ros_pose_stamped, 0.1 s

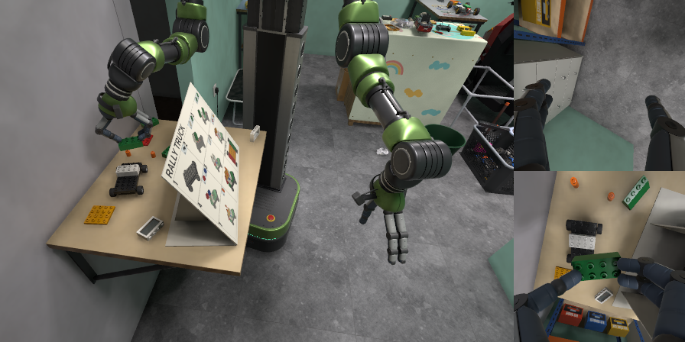R 587 -212 166, -2 0 -100, -65 76 2, 44, tips 0 -31 129, 12 30 131, -12 30 131. L 618 500 106, 31 16 -94, -83 -43 -34, 126, tips 0 75 145, 12 -74 147, -12 -74 147. Base. Camera 1073 328 662, -69 -22 -69, -34 94 4
right_pose: {position: {x: 0.5873, y: -0.2125, z: 0.1656}, orientation: {x: 0.349, y: -0.937, z: -0.006, w: 0.009}}
right_gripper: {position: 0.0437}
right_thumb: {thumb_x: 0.0000, thumb_y: -0.0309, thumb_z: 0.1294}
right_index: {index_x: 0.0115, index_y: 0.0298, index_z: 0.1306}
right_middle: {middle_x: -0.0115, middle_y: 0.0300, middle_z: 0.1309}
left_pose: {position: {x: 0.6176, y: 0.4998, z: 0.1056}, orientation: {x: -0.841, y: 0.511, z: -0.091, w: 0.149}}
left_gripper: {position: 0.1261}
left_thumb: {thumb_x: 0.0000, thumb_y: 0.0752, thumb_z: 0.1454}
left_index: {index_x: 0.0115, index_y: -0.0741, index_z: 0.1465}
left_middle: {middle_x: -0.0115, middle_y: -0.0741, middle_z: 0.1465}
base: {forward: 0.0000, left: 0.0000, turn_left: 0.000}

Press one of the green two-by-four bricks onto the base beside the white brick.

right_pose: {position: {x: 0.6180, y: -0.2277, z: 0.1118}, orientation: {x: 0.274, y: -0.962, z: -0.001, w: 0.003}}
right_gripper: {position: 0.0292}
right_thumb: {thumb_x: 0.0000, thumb_y: -0.0269, thumb_z: 0.1286}
right_index: {index_x: 0.0115, index_y: 0.0266, index_z: 0.1299}
right_middle: {middle_x: -0.0115, middle_y: 0.0262, middle_z: 0.1300}
left_pose: {position: {x: 0.6174, y: 0.4999, z: 0.1056}, orientation: {x: -0.841, y: 0.511, z: -0.091, w: 0.149}}
base: {forward: 0.0000, left: 0.0001, turn_left: 0.000}
